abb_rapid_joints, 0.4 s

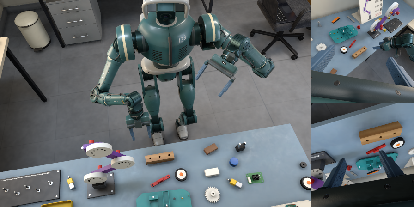R joints 31 35 -29 125 33 -103 43, 465 -199 163, 50 4 -86, -2 100 4, 70. L joints 69 43 -23 125 -93 88 24, 418 116 451, 50 -67 -55, -76 -64 8, 110. Torso joints 419. Base. Camera 1014 -143 1308, -54 3 -84, 13 99 -5
T_ROB_R: MoveAbsJ [30.7,35.1,-29.0,125.2,33.5,-102.8,43.2], vmax, fine, tool0;
T_ROB_R: g_MoveTo 69.9;
T_ROB_L: MoveAbsJ [69.5,43.5,-23.5,125.3,-93.2,88.0,24.0], vmax, fine, tool0;
T_ROB_L: g_MoveTo 110.0;
Set_torso [418.7];
Set_base [0.0,0.0,0.0];

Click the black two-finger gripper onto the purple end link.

T_ROB_R: MoveAbsJ [31.1,34.8,-29.5,125.0,33.1,-103.3,43.2], vmax, fine, tool0;
T_ROB_L: MoveAbsJ [69.3,43.6,-23.3,125.3,-93.0,87.9,23.9], vmax, fine, tool0;
Set_base [22.6,14.7,6.6];
